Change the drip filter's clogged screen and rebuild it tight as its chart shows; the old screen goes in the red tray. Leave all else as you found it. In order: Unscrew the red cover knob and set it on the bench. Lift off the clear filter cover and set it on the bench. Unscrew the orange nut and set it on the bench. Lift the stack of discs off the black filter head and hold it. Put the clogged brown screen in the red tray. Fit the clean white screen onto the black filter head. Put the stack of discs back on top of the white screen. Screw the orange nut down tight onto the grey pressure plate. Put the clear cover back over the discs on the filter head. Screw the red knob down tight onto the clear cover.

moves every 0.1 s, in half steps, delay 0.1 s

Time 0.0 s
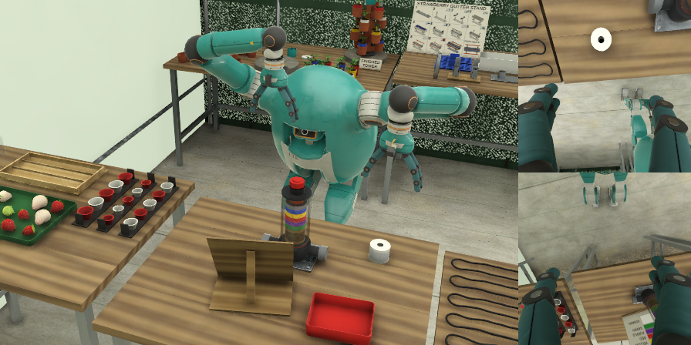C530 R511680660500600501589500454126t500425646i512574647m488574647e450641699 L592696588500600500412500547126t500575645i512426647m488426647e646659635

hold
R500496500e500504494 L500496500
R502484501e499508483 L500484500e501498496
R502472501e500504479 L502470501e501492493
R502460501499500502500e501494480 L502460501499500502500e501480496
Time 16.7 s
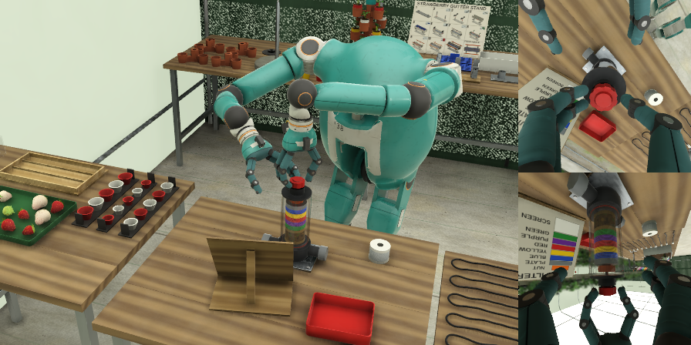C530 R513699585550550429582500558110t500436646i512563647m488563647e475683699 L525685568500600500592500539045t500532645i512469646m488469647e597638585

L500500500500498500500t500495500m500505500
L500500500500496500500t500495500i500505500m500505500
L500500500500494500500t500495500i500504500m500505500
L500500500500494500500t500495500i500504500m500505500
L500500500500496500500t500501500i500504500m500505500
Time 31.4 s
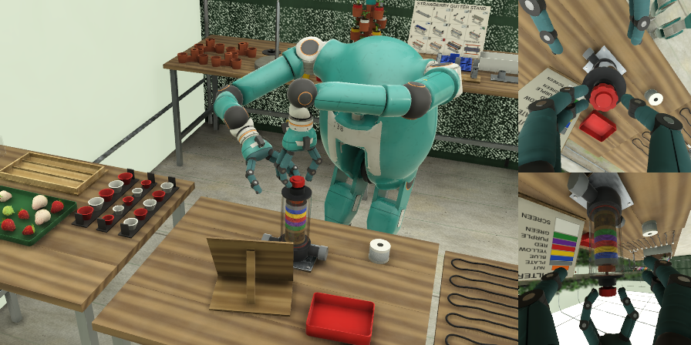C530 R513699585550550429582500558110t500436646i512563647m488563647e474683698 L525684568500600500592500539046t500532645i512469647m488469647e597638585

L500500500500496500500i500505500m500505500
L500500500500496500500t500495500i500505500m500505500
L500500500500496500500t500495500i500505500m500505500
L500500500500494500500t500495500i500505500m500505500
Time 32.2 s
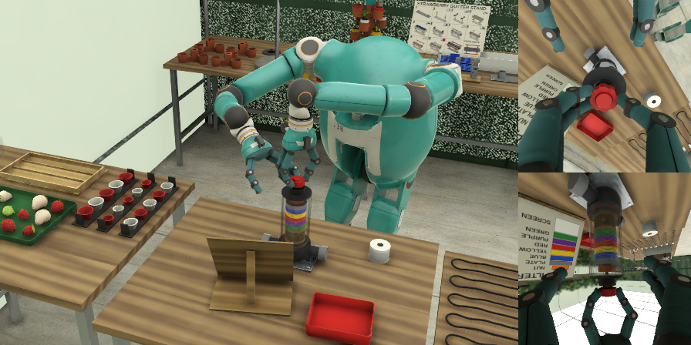C530 R513699585550550429582500558110t500436646i512563647m488563647e474683698 L525684568500600500590500544031t500525645i512477647m488476647e597638585

L500500500500406500500t500477491i500518494m500519494
L501498498500386500500
L501498498500384500500
L501500498500384500500
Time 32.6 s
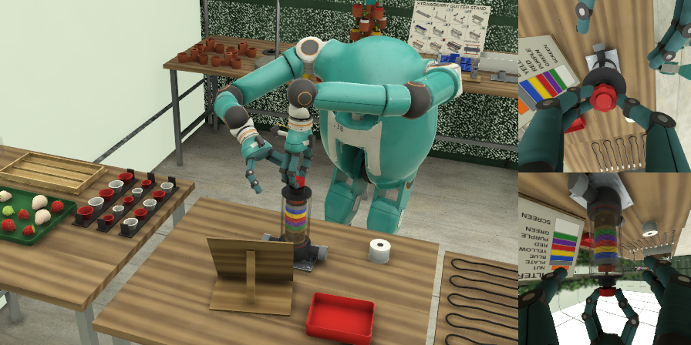C530 R513699585550550429582500558110t500436646i512563647m488563647e474683698 L525684568500600500550500587029t500524645i512478646m488477646e597638585

L501500498500382500500
L501498498500382500500
L501498498501382498500
L503500500501382498500
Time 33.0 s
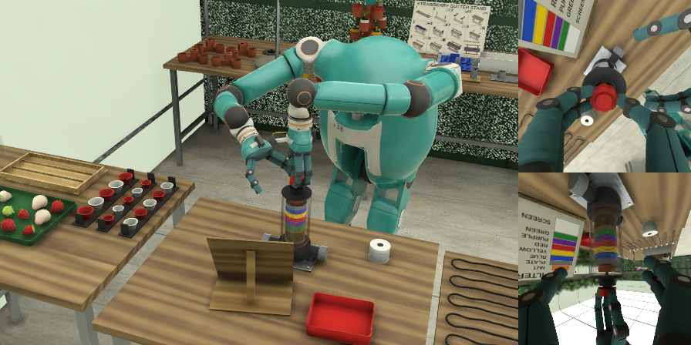C530 R513699585550550429582500558110t500436646i512563647m488563647e474683698 L525684568500600499466501594029t500524645i512478646m488477646e597637586

L503500500500384500500
L503498500500384500500
L503498500500382500500
L503500500500382500500
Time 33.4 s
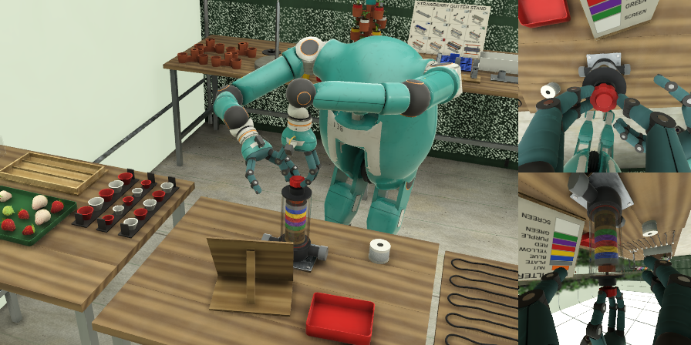C530 R513699584550550429582500558110t500436646i512563647m488563647e474683698 L525684568500600500406500534029t500524645i512478646m488477646e597637586

L503500500500384500500
L503498500501384498500
L502498501501382498500
L502500501500382500500
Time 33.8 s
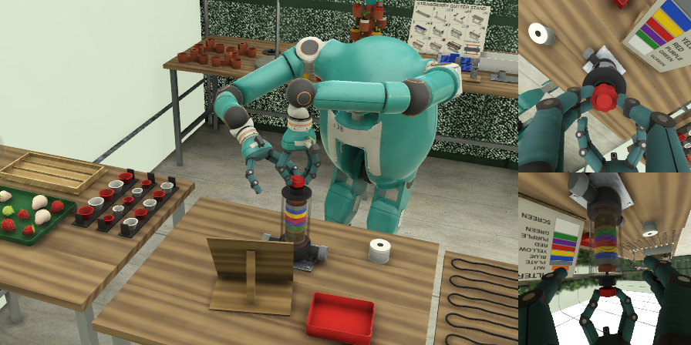C530 R513699584550550429582500558110t500436646i512563647m488563647e474683698 L525684568500600500414500449029t500524645i512479646m488477646e597636586

L502500501500382500500
L502498501500384500500
L502498501500384500500e502488501
L502500501500382500500
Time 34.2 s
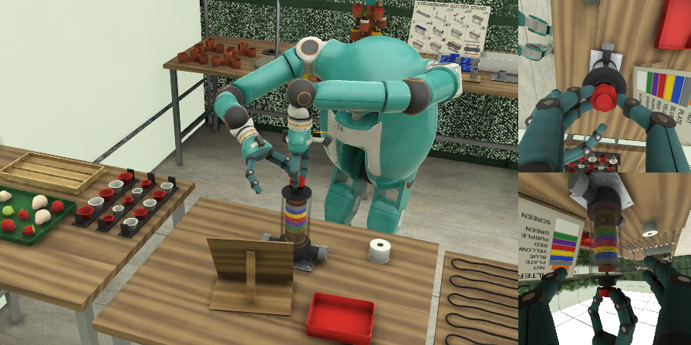C530 R513699584550550429582500558110t500436646i512563647m488563647e474683698 L525684568500600500484500401029t500524645i512478646m488477646e597635586

L502500501500382500500
L502498501500384500500
L502498501500384500500
L500498500500382500500
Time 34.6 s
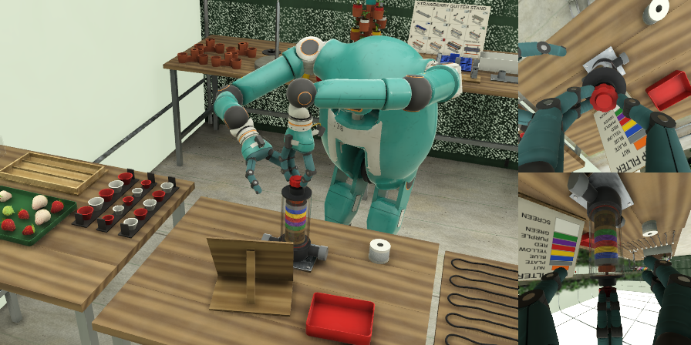C530 R513699584550550429582500558110t500436646i512563647m488563647e475683698 L525684568500600500566500425029t500524645i512478646m488477646e597634586

L500498500500390500500
L500500500500432500500
L500500500500476500500
hold
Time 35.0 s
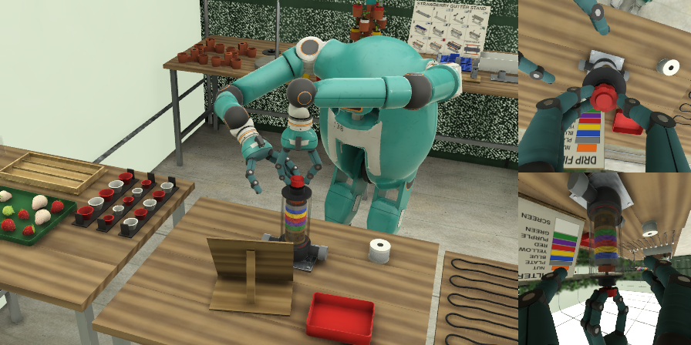C530 R513699585550550429582500558110t500436646i512563647m488563647e475683698 L525684568500600500599500488029t500524645i512478646m488477646e597633587

hold
R509504487t500505500i500496500m500496500 Lt500482494i500513496m500514496
R519508472t500506500i500495500m500495500 L500500500500504500500t500494498i500504499m500505499
R528512461i500495500m500495500 Lt500501500i500499500m500499500
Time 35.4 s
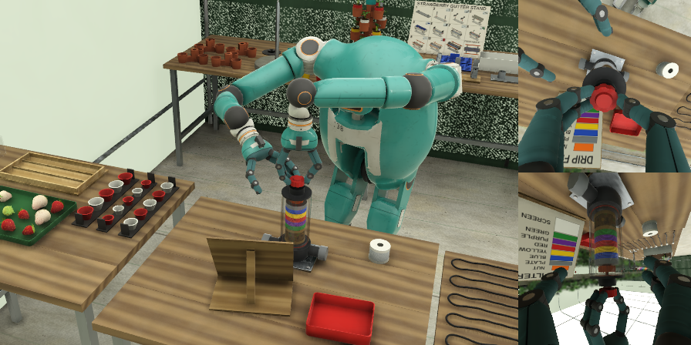C530 R514699584550550429582500558109t500437646i512562647m488562647e475683697 L525684568500600500599500489029t500524645i512478646m488477646e597633587

R532514457t500501500i500498500m500498500 L500500500500512500500t500502500i500498500m500498500
R534516455t500508501i500493501m500493501 L500500500500552500500t500503500i500497500m500497500
R534516455t500499500i500499500m500499500 L501500498500594500500t500504500i500496500m500496500
R528512461t500505501i500493501m500493501 L500500500500614500500t500506500i500494500m500495500
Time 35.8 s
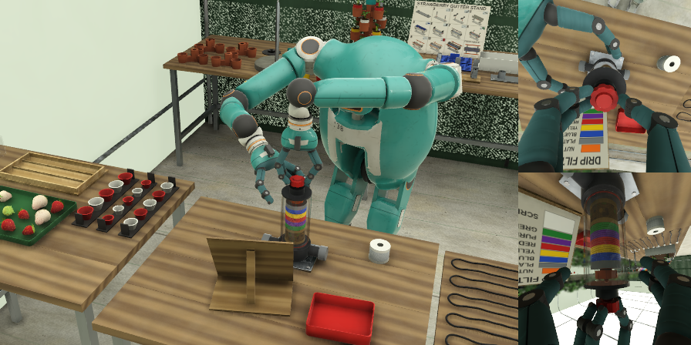C530 R520702574550550429582500558098t500443646i512557647m488557647e480684688 L525684568500600500596500471035t500527645i512476647m488475647e597633587

R519508472t500497499i500502499m500502499e514494475 L500500500500618500500t500504500i500495500m500496500
R510504485 L500500500500618500500i500496500
R504500495 L500500500500618500500
Rt500499500 L499500502500616500500m500499500
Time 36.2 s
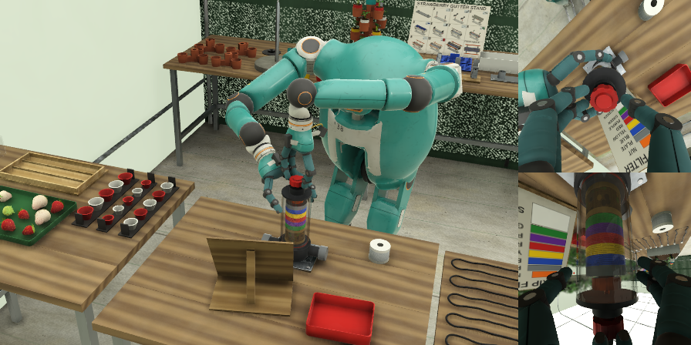C530 R525704568550550429582500558096t500443646i512555647m488555647e484684682 L525684568500600500540500408045t500532645i512470647m488470647e597634586

L500500500500616500500
L500500500500618500500
L500500500500618500500
L499500502500618500500
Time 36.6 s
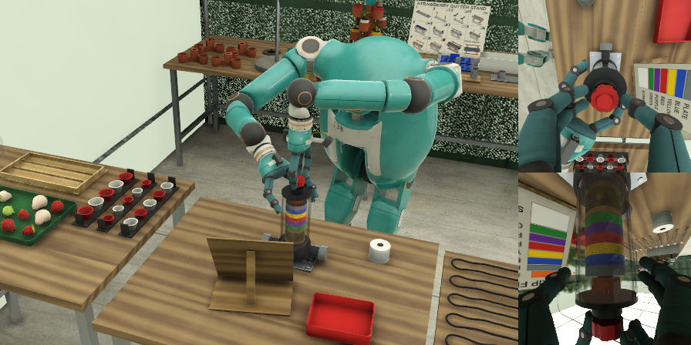C530 R525704568550550429582500558099t500442646i512557646m488557646e484684682 L525684568500600500455500411046t500532645i512469647m488469647e597635586

L500500500500618500500
L500500500500618500500
L500500500500616500500
L500500500499616502500
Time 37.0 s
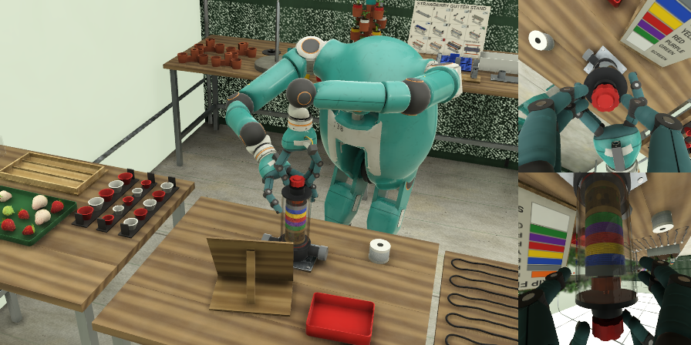C530 R525704568550550429582500558099t500442646i512557646m488557646e484684682 L525684568501600500402501478046t500532645i512469647m488469647e597636586

L500500500499618502500
L500500500500618500500
L500500500500618500500
L500500500500618500500
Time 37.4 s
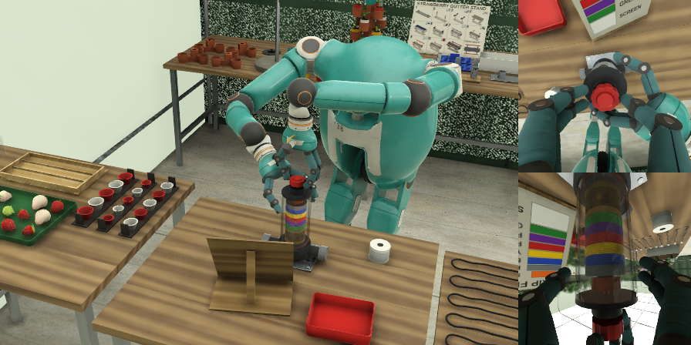C530 R525704568550550429582500558099t500442646i512557646m488557646e484684682 L525684568500600500421500561046t500532645i512469647m488469647e597637586

L500500500500618500500
L500500500500616500500
L500500500500608500500
L500500500500568500500
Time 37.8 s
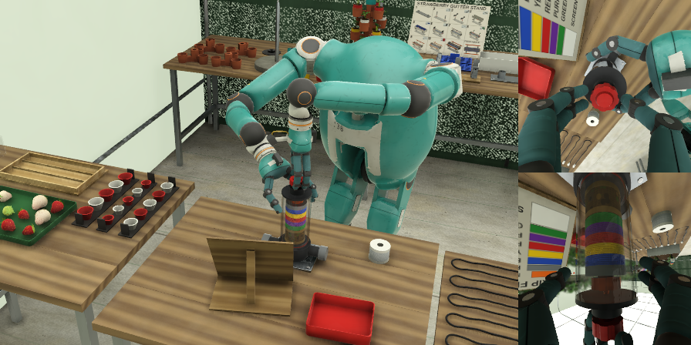C530 R525704568550550429582500558099t500442646i512557646m488557646e484684682 L525684568500600500497500600046t500532645i512469647m488469647e597638586

L500500500500526500500
hold
hold
R499500502t500505500i500495501m500495501 L500500500500496500500t500496500i500504500m500504500
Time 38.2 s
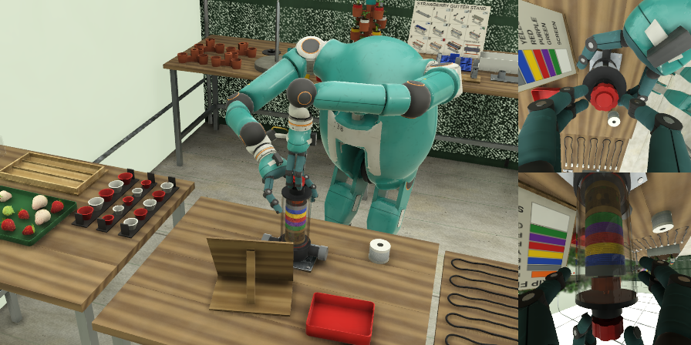C530 R525704568550550429582500558099t500442646i512557646m488557646e484684682 L525684568500600500528500596046t500532645i512469647m488469647e597638586

R497500503t500506500i500494501m500494501 Lt500495500i500505500m500505500
Ri500494500m500494500 L500500500500496500500t500495500i500505500m500505500
Ri500496500m500496500 L500500500500494500500t500495500i500505500m500505500
Ri500496500m500496500 L500500500500494500500t500495500i500505500m500505500
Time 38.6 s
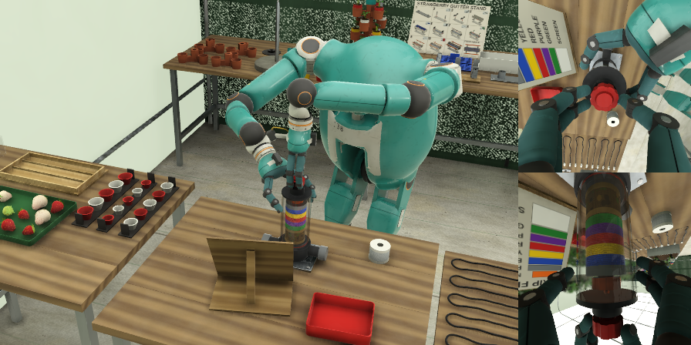C530 R525704568550550429582500558088t500447646i512552647m488552647e484684683 L525684568500600500526500597038t500528645i512473647m488473647e597638586

Rt500501500i500495500m500495500 L500500500500496500500t500501500i500505500m500505500
R500500500t500503500i500495500m500495500 L500500500500496500500t500499500i500501500m500501500
Rt500504500i500495500m500495500 L500500500500488500500t500490497i500506498m500506498
Rt500504500i500495500m500495500 L500500500500448500500t500480494i500513496m500512496
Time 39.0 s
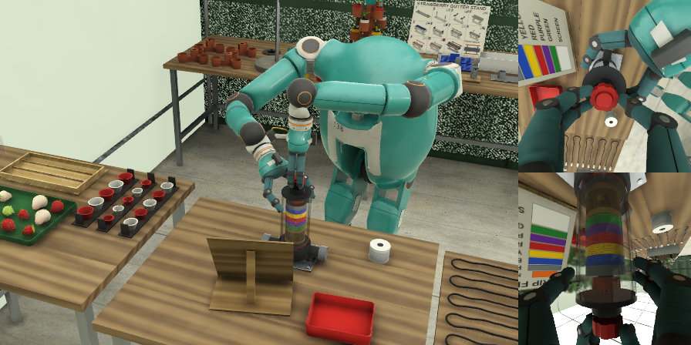C530 R525704568550550429582500558082t500448646i512547647m488547647e484684683 L525684568500600500522500598034t500527646i512476647m488476647e597638586

Rt500504500i500501500m500501500 L500498500500406500500t500475490i500518494m500518494
Rt500503500i500501500m500501500 L501498498500388500500m500518494
Rt500504500 L501498498500384500500i500518494m500519494
Ri500496500m500496500 L501498498500382500500
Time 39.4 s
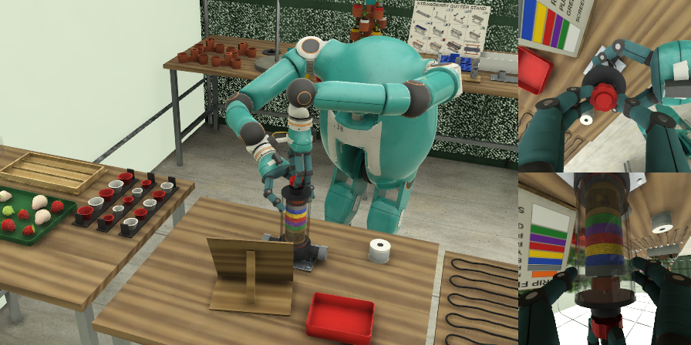C530 R525704569550550429582500558078t500452646i512547647m488547647e483684683 L525684568500600500465500594029t500524645i512478646m488477646e597637586

Rt500512499i500488499m500488499 L501498498500382500500
Rt500522497i500480498m500480498 L501498498500382500500
Rt500524496i500480498m500480498 L503498500500382500500
Rt500526496i500478498m500478498 L503498500500382500500
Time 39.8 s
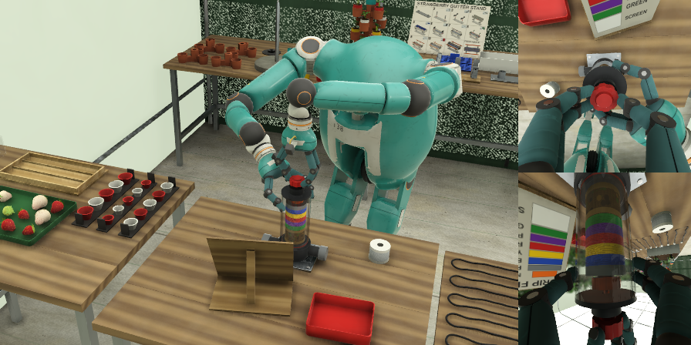C530 R525704568550550429582500558074t500455645i512545646m488545646e483684683 L525684568500600500405500532029t500524645i512478646m488478646e597637586

L503498500501384498500
L503498500501384498500
L503498500500382500500
L503498500500382500500
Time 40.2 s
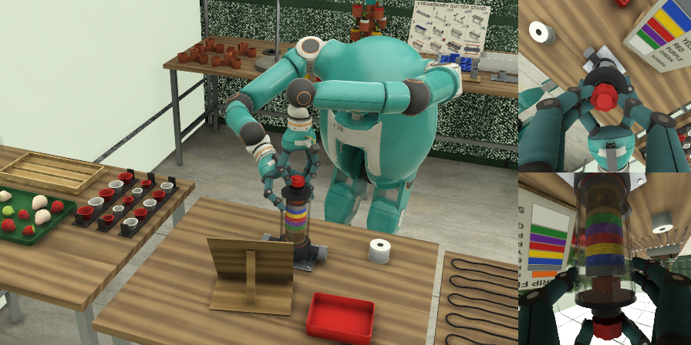C530 R525704568550550429582500558073t500455645i512545646m488545647e483684683 L525684568500600500415500448029t500525645i512478646m488478646e597636586

L503496500500384500500
L503498500500384500500
L503498500500382500500
L502498501501382498500e500488503
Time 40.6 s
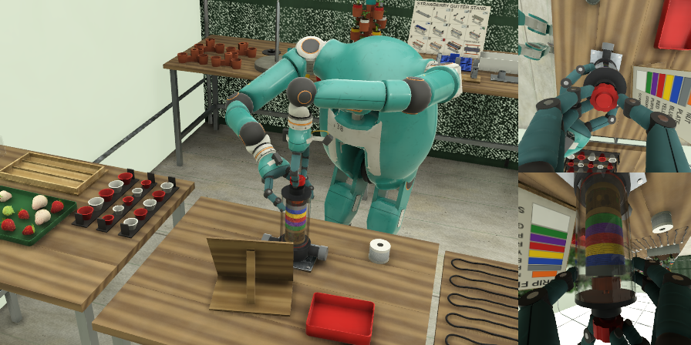C530 R525704568550550429582500558073t500455645i512545646m488545647e484684683 L525684568500600500485500401029t500524645i512478646m488478646e597635586

L502498501501384498500
L502498501500384500500
L503496500500382500500
L502496501502382501500
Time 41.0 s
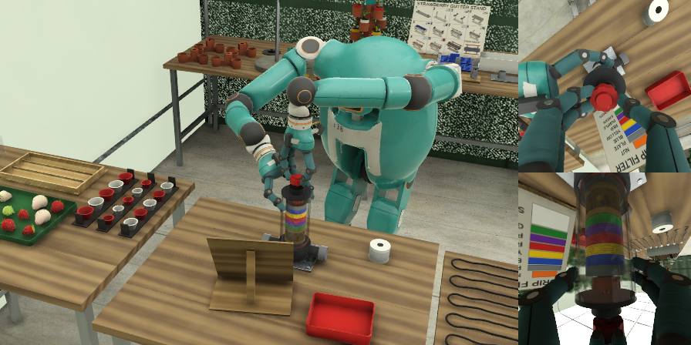C530 R525704568550550429582500558073t500455645i512545646m488545647e483684683 L525683568500600500567500426029t500524645i512478646m488478647e597633586

L500498500502392501500
L500498500500432500500
hold
L500500500500496500500
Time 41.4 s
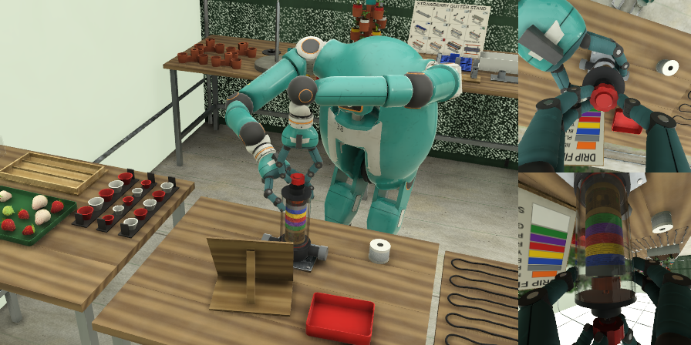C530 R525704568550550429582500558073t500455645i512545646m488545647e483684683 L525683568500600500599500489029t500524645i512478646m488478647e598632587

hold
hold
L502480501
L507462504500504500500
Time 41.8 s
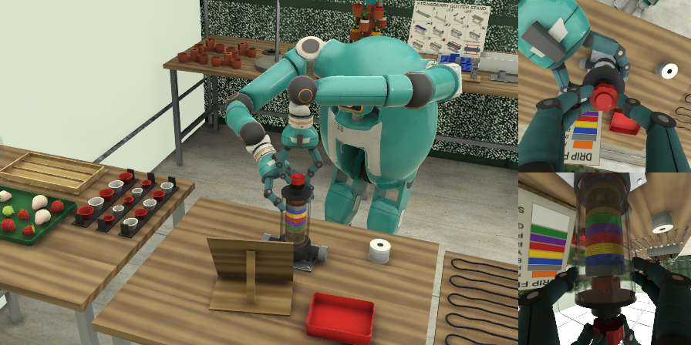C530 R525704568550550429582500558073t500455645i512545646m488545647e483684683 L525683568500600500600500491029t500524645i512478646m488478647e598632586

L534462516500516500500
L565480529501530498500
L583506535500542500500
L588534539500550500500
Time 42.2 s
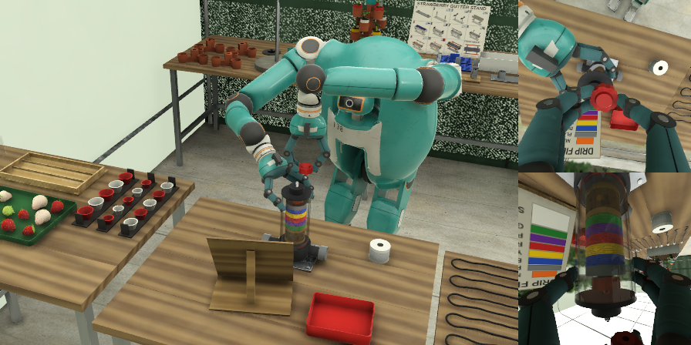C530 R525704568550550429582500558073t500455645i512545646m488545647e483684683 L532676571500600500598500479029t500524645i512478646m488478647e606627583

L579560537501556498500
L568578532501560498500
L554590526501562498500
R500496500 L545594521501564498500
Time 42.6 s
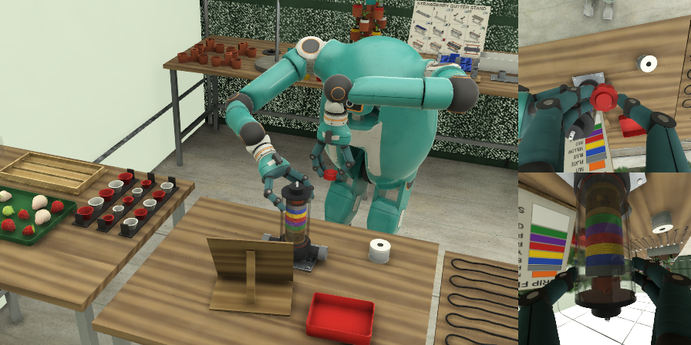C530 R525704568550550429582500558073t500455645i512545647m488545647e483684683 L550688579500600499581500442029t500524645i512478646m488478647e625632577

R500482500 L541598520500562500500
R500462500 L541600520502560501500
R500436500 L540600518500558500500e529542494
R499414502 L534600516500554500500e520540496
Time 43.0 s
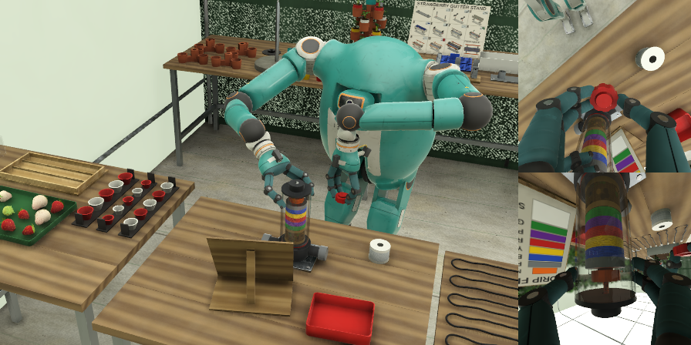C530 R525700568550550429582500558073t500455645i512545647m488545647e483682682 L559709583500600500546500411029t500524645i512478646m488478647e633642574

R499398502 L526600512500546500500
R502394501 L519598509500538500500
R503390500 L509578505500524500500
R502388501 L503556500
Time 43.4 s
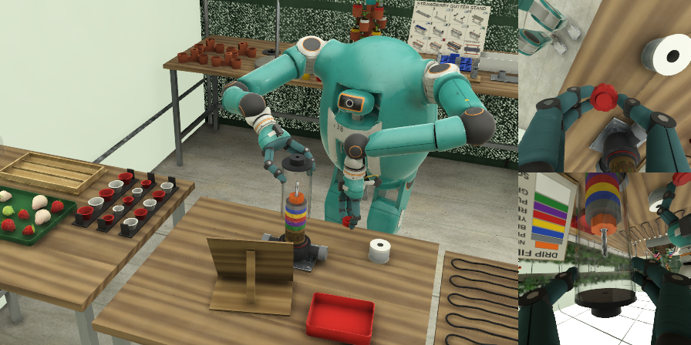C530 R525680569550550429582500558073t500455645i512545647m488545647e480671680 L565731586500600500512500401029t500524645i512478646m488478647e636652573

R499388502e500432484 L500538500
R494392500500502500500e500432487 L500528500
R465416501500508500500e497448497
R428448501498512499500e490468512 L500504500
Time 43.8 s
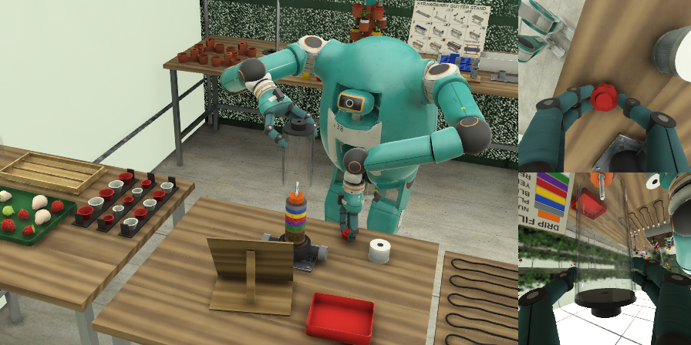C530 R524656569549550429582500557073t500455645i512545647m488545647e480657676 L565741586500600500508500400029t500524645i512478646m488478647e635657573

R404474501498516499500
R395496502500520500500
R392510502500520500500
R392512502500520500500
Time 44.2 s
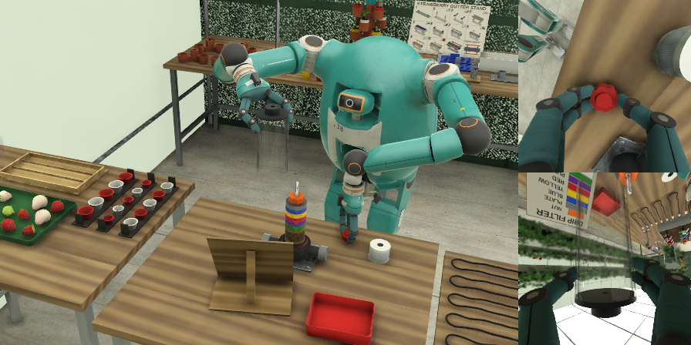C530 R505649568541550424588500547073t500455645i512544647m488545647e478652680 L565742586500600500508500400029t500524645i512478646m488478647e635658573

R394516501500522500500
R397520500500522500500
R405524500500518500500
R418522500500512500500
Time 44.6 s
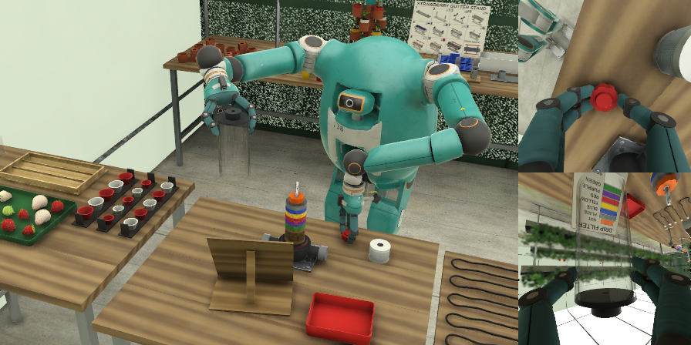C530 R482653568529550418594500533073t500455645i512544647m488545647e475653683 L565741586500600500508500400029t500524645i512478646m488478647e635658573

R441514501499508502500
R462510501499506502500
R480506501
hold
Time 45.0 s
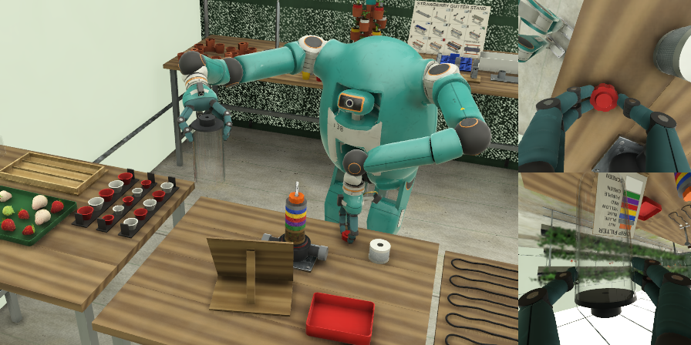C530 R467656568523550416596500526073t500455645i512544647m488545647e475654684 L565741586500600500508500400029t500524645i512478646m488478647e635658573

R501498498
R501498498
hold
R500502500 Lt500482494i500513496m500515495
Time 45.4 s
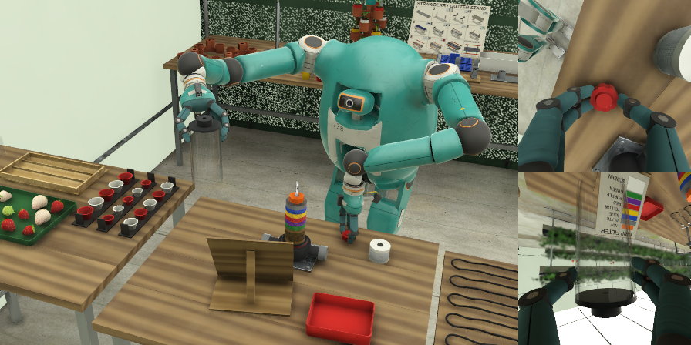C530 R467657568522550416597500526073t500455645i512544647m488545647e475654683 L565741586500600500508500400029t500524645i512478646m488478647e635658573

R500512500 Lt500494499i500505499m500505499
R500526500 Lt500501500i500499500m500499500
R500534500e495514509 Lt500502500i500498500m500498500
R500538500 Lt500503500i500497500m500497500
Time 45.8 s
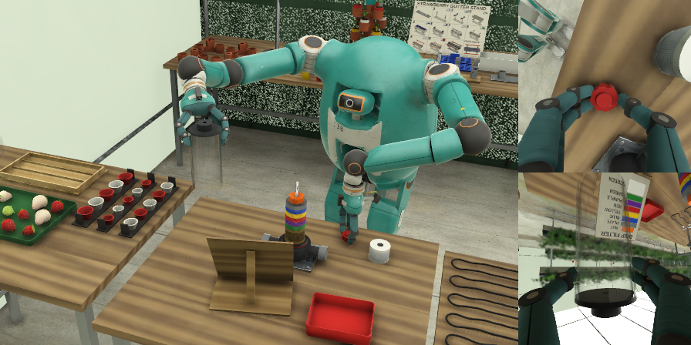C530 R467660568522550416597500526073t500455645i512544647m488545647e475656684 L565741586500600500508500400033t500526646i512477647m488476647e635658573

R499542502 Lt500503500i500496500m500496500
R502546501503500500500 L500496500t500511500i500488500m500488500
R500546500 L500482500t500516500i500483500m500483500
R500544500 L500462500500504500500t500513500
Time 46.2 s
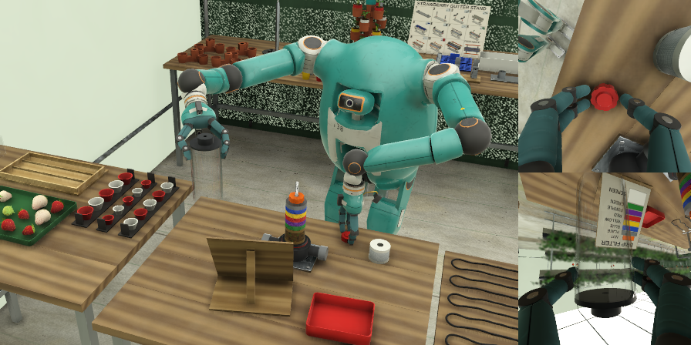C530 R467670568522551417597500526073t500455645i512544647m488545647e475660685 L565741586500600500508500400048t500534646i512469647m488468647e635658573

R499546502 L498438499500520500500
R499546502 L494420498500538500500
R500546500 L490416496500564500500
R500546500 L490424496500586500500e499456502
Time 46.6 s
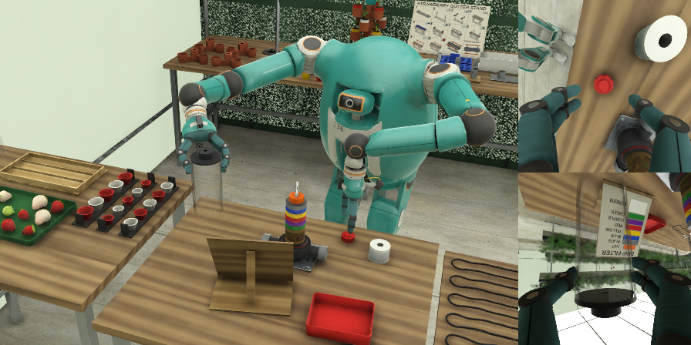C530 R467680568522551417597500526073t500455645i512544647m488545647e475666686 L564726585500600500487500401069t500544646i512458647m488458647e636651573

R500544500 L491430495500596500500
R500544500 L491436495500598500500
R500544500 L490440496500598500500
R500546500 L490444496500596500500
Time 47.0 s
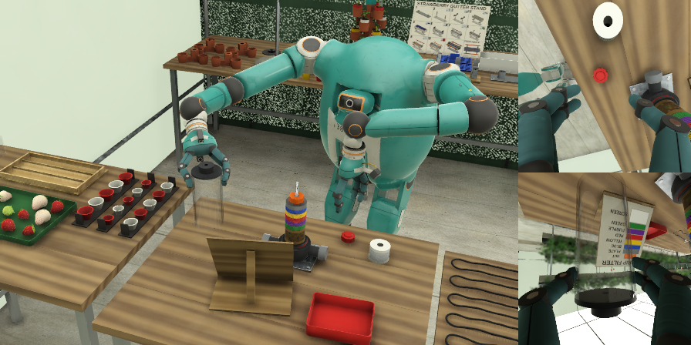C530 R467690568522551417597500526073t500455645i512544647m488545647e476672687 L562711585500600500425500433069t500544646i512458647m488457647e636643573

R500546500 L490446494500596500500
R500546500502500501500 L490448494498598499500
R500544500e504514501 L487448494499598502500e489478504
R499544502e504514501 L484450494499598502500e488478505
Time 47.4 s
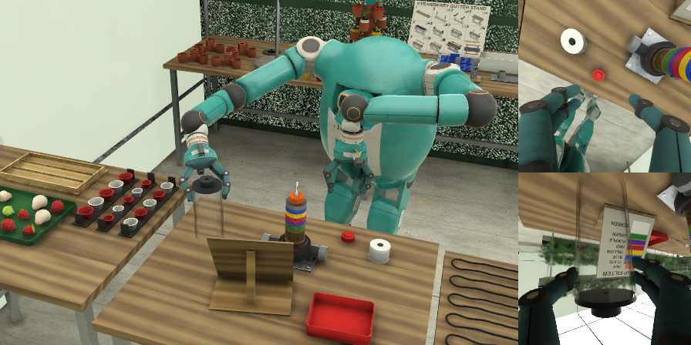C530 R467700568522551417597500526073t500455645i512544647m488545647e477677687 L560699583500600500400500500069t500544646i512458647m488457647e635639574

R499546502 L481452491500598500500
R502544501 L477454490500598500500
R500540500 L472458486500596500500
R500536500 L468462485500596500500
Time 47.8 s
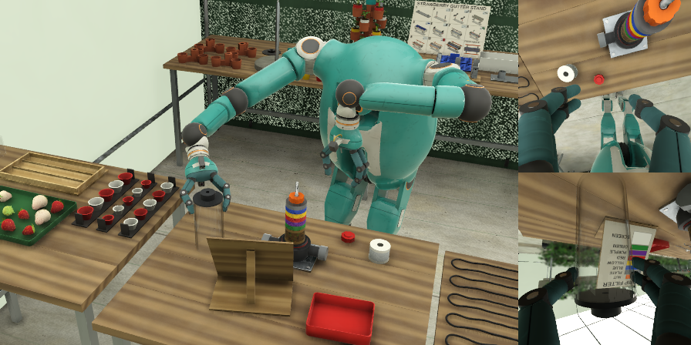C530 R467710569522551417597500526073t500455645i512544647m488545647e479681687 L555689582500600500426500567069t500544646i512458647m488457647e631636575

R500530500 L462466483499598502500
R500526500 L458470482499598502500
R500516500 L455476479497598500500
L450482478499598502500
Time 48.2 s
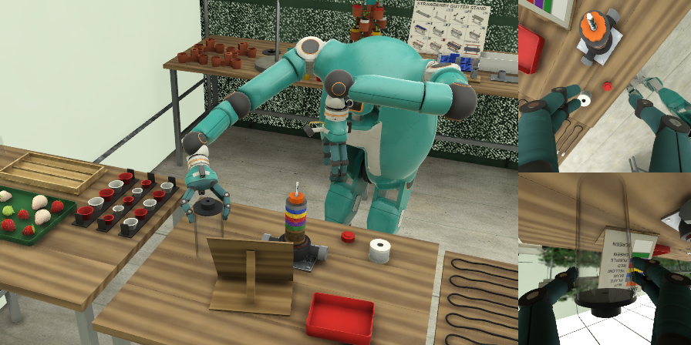C530 R467717568522551417597500526073t500455645i512544647m488545647e481684686 L547682578500600500490500599069t500544646i512458647m488457647e623635576

L446488477500598500500
L443492474498596499500
L439496473499592502500
L440498472499584502500
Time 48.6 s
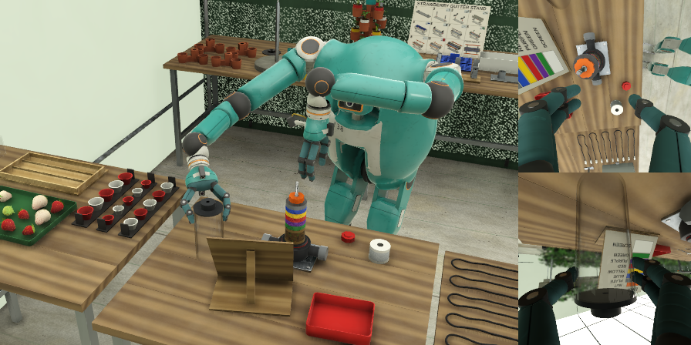C530 R467717568522551417597500526073t500455645i512544647m488545647e481684686 L535679572500600500558499581069t500544646i512458647m488457647e610636580

L452500477499564502500
L466500484497544500500
L481500491497524500500
hold
